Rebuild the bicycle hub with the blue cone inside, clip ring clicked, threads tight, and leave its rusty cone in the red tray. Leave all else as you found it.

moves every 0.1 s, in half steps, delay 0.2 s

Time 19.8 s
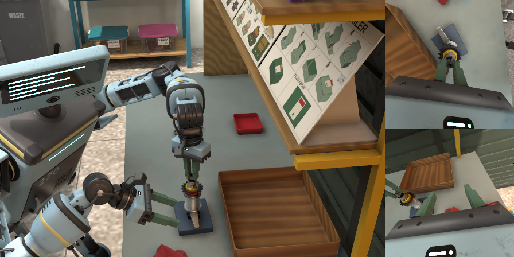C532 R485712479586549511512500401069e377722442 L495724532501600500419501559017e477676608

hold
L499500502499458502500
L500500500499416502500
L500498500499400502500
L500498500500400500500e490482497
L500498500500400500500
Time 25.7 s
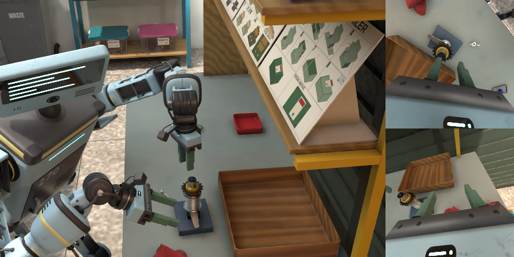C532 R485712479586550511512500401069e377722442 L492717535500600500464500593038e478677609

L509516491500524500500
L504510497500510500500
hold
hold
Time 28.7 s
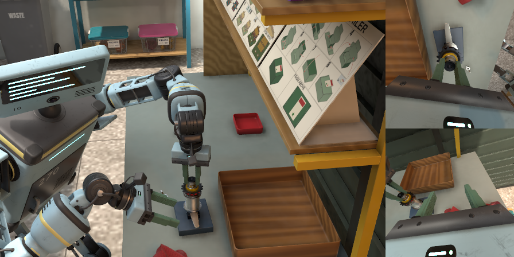C532 R485712479586549511512500401069e377722442 L495730532500600500400500498024e479679608

L500498500497382501500
L500498500497382501500
L500498500497382501500e489476499
L500498500497382501500
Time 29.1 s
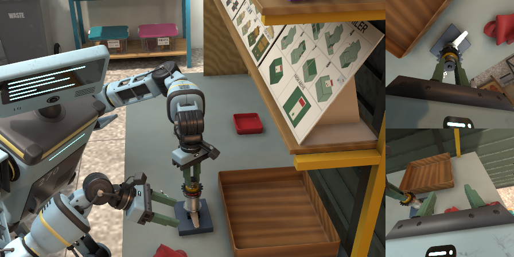C532 R485712479586549511512500401069e377722442 L495730532500600500438500422024e477676607

L500498500497382501500
L500498500497382501500
L500498500497382501500
L500498500497382501500
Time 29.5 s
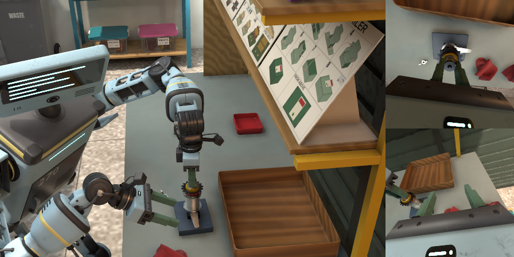C532 R485712479586549511512500401069e377721442 L495730532500600501520501402024e475671607

L500498500497384501500
L500498500497402501500e496492500
L500498500497422501500
L500498500498446499500
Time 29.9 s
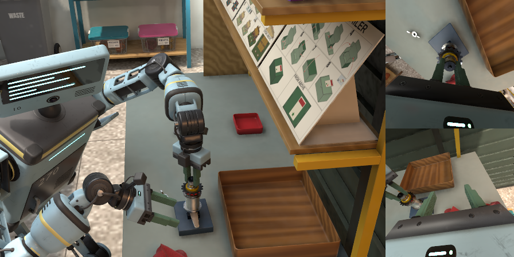C532 R485712479586549511512500401069e377722442 L495730532500600501585500448024e473668606

L500498500498468499510
L500498500498486499509
hold
hold
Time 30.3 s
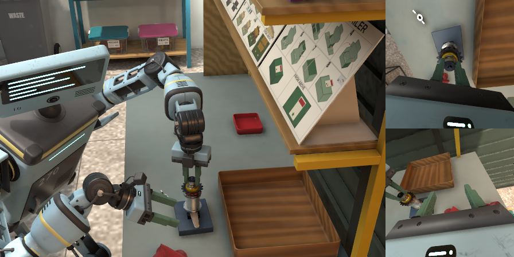C532 R485712479586549511512500401069e377722442 L495730532500600500596500474033e472667606

L500502500500508500500
L500502500500548500500
L500500500501590498500
L500500500501612498500
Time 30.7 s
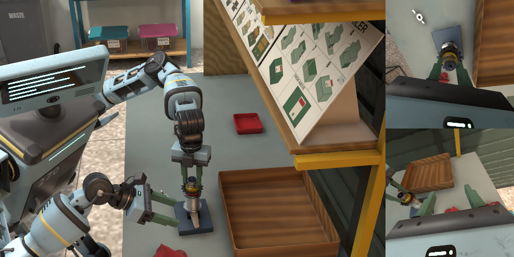C532 R485712479586549511512500401069e377722442 L495730532500600500592500460033e473668606

L500502500503616499500
L500500500503616499500
L500500500500614500500
L500500500500614500500
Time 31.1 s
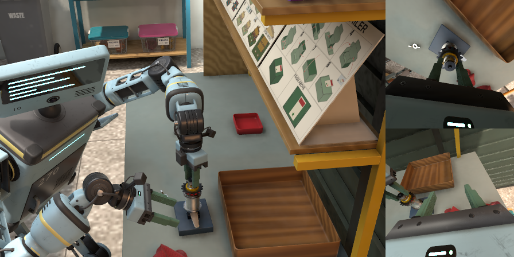C532 R485712479586549511512500401069e377722442 L495730532500600500531500405033e476673607

L500500500501616498500e506512501
L500500500501616498500
L500500500501616498500
L500502500503616499500
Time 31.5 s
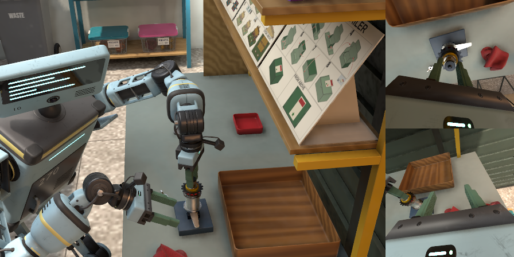C532 R485712479586549511512500401069e377722442 L495730532500600500449500414033e477676608

L500500500503616499500
L499500497500616500500
L500500500500614500500e504508502
L500502500501616498500
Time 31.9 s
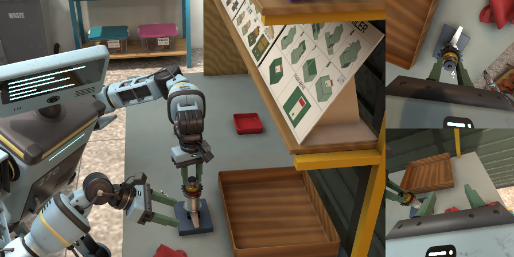C532 R485712479586549511512500401069e377722442 L495730532500600500401500483033e479681608

L500500500501616498500
L500500500502616501500
L500500500502616501500
L500502500501614498500
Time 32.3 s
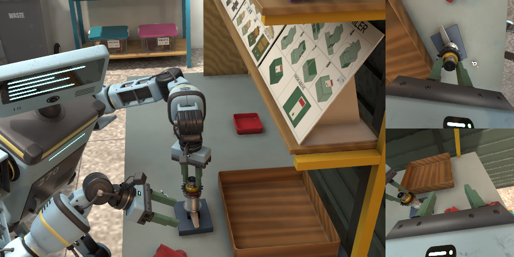C532 R485712479586549511512500401069e377722442 L495730532500600500423500564033e480683608

L500500500501616498500e502506501
L500500500501616498500
L500500500500616500500
L500500500502614501500
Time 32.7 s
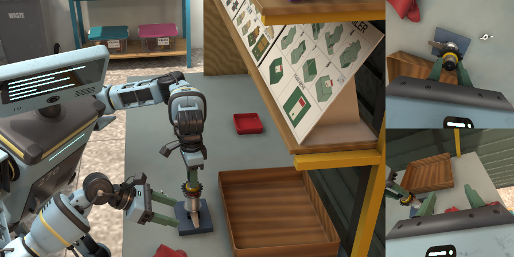C532 R485712479586549511512500401069e377722442 L495730532501600500498500600033e481685608

L500500500503612499500
L500500500501596498500
L500500500501576498500
L500500500500552500500
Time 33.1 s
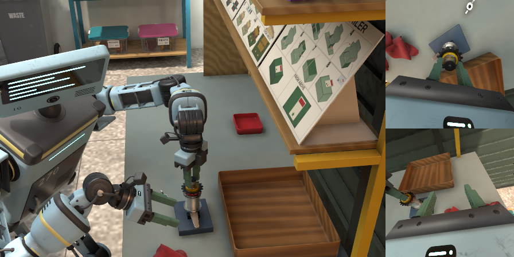C532 R485712479586549511512500401069e377722442 L495730532500600500570500572033e482688607

L500502500500532500487
L500500500500516500500
Le498492499
hold
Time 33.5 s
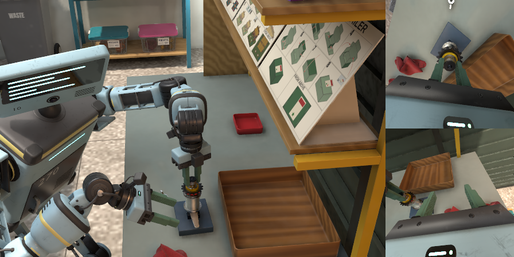C532 R485712479586549511512500401069e377722442 L495730532500600500587500549024e482689607

hold
L500500500500500500494
hold
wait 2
L500500500500452500500
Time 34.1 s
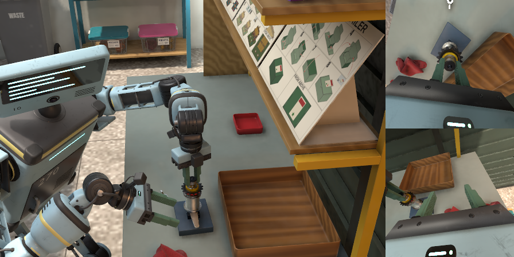C532 R485712479586549511512500401069e377722442 L495730532500600500587500549024e482688607

L500498500500404500500
L500498500499384502500
L500498500499384502500
L500498500497384501500e496484503
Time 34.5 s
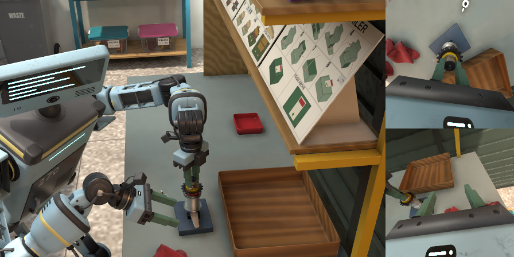C532 R485712479586549511512500401069e377722442 L495730532500600500548500588024e481687607

L500498500497384501500
L500498500497384501500
L500498500497384501500
L500498500497384501500
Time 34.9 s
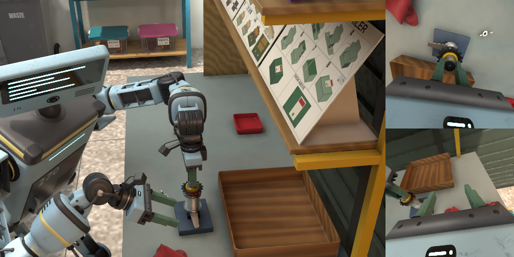C532 R485712479586549511512500401069e377722442 L495730532500600501464500593024e481685607

L500498500497384501500e495482506
L500498500498384499500
L500498500498384499500
L500498500498384499500
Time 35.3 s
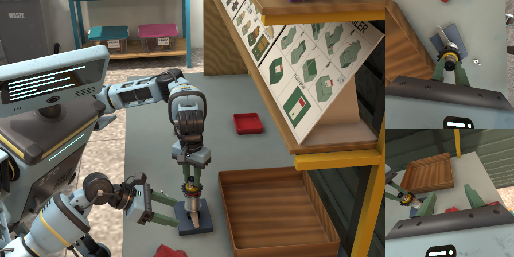C532 R485712479586549511512500401069e377721442 L495730532500600500403500524024e480682608

L500498500497384501500
L500498500497384501500e493480501
L500498500499386502500
L500498500499384502500
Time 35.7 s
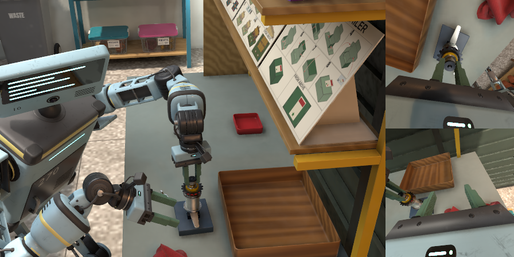C532 R485712479586549511512500401069e377722442 L495730532500600500413500451024e479679608

L500498500499384502500
L500498500497384501500
L500498500497384501500e490478497
L500498500497386501500
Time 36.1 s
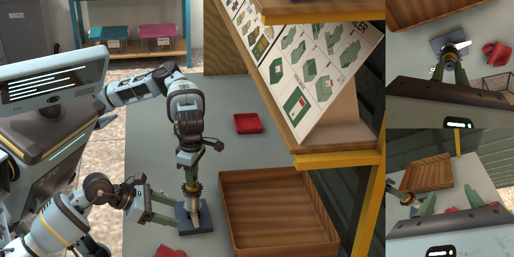C532 R485712479586549511512500401069e377722442 L495730532500600500491500400024e477676607

L500498500497384501500
L500498500499384502500
L500498500499388502500
L500498500497404501500
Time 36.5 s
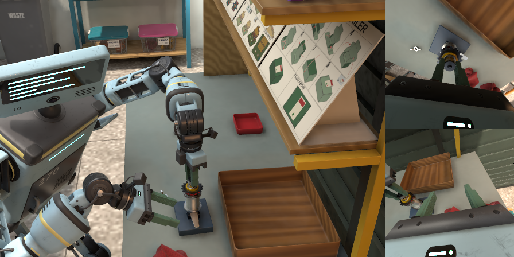C532 R485712479586549511512500401069e377722442 L495730532500600500561500421024e475671607

L500498500498424499500e487480498
L500498500500448500500
L500498500500468500510
L500498500500484500509
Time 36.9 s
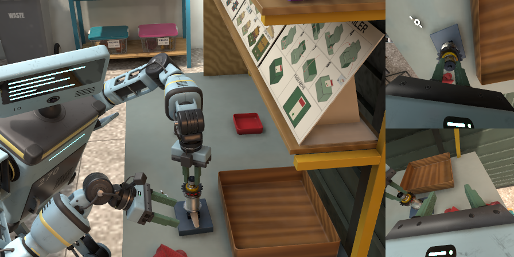C532 R485712479586549511512500401069e377722442 L495730532500600500594500467024e473668606

hold
hold
L500500500500510500500
L500500500500548500500
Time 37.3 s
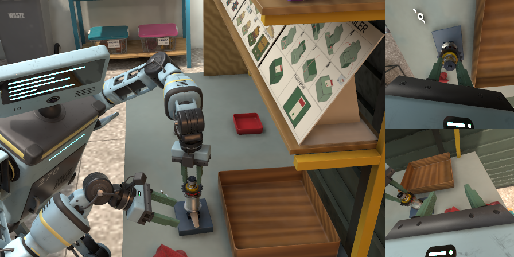C532 R485712479586549511512500401069e377722442 L495729532500600500597500474033e472668606

L500502500500590500500
L502502501501612498500
L502500501501616498500
L500500500503616499500
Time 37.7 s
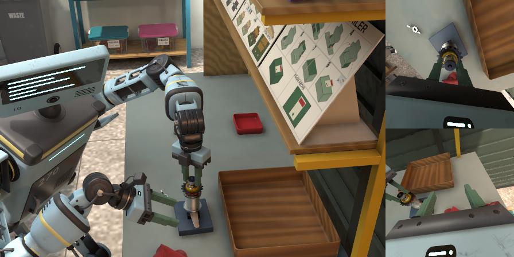C532 R485712479586549511512500401069e377722442 L495729532500600500568500427033e475671607

L498500499501616498500e508514502
L500502500500616500500
L500500500501614498500
L500500500501614498500
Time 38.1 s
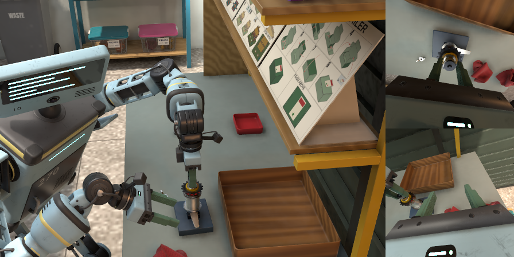C532 R485712479586549511512500401069e377722442 L495729532500600500489500401033e477675608

L500500500501616498500
L500502500503616499500e504512500
L500500500503616499500
L500500500500616500500
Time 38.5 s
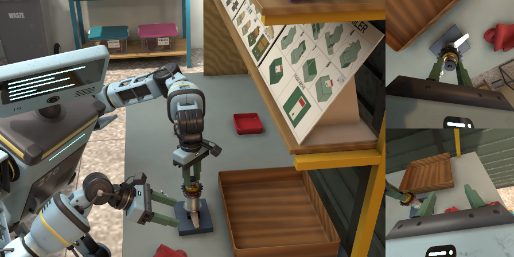C532 R485712479586549511512500401069e377722442 L495730532500600500418500443033e478679608

L500500500500616500500
L500500500501614498500
L500500500503616499500e504512497
L500500500503616499500
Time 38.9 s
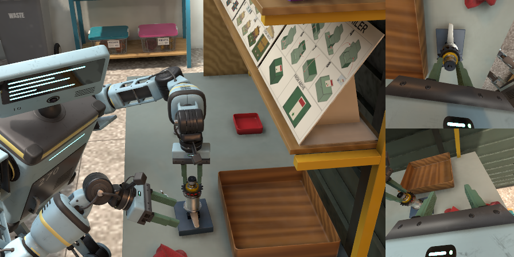C532 R485712479586549511512500401069e377722442 L495729532500600500403500525033e480682608

L498500499500616500500
L500502500500614500500
L500500500501616498500e502506501
L500500500503616499500
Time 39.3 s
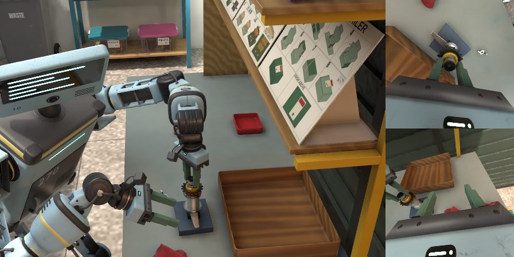C532 R485712479586549511512500401069e377721442 L495729532500600499456500590033e481685608

L500498500503616499500
L500500500500616500500
L500502500500612500500
L500502500501596498500
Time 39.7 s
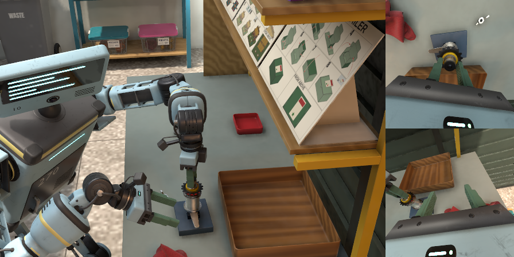C532 R485712479586549511512500401069e377721442 L495729532500600500540500592033e481687607

L500500500501576498500
L500500500501552498500e499494497
L500500500502532501487
L500498500500514500500
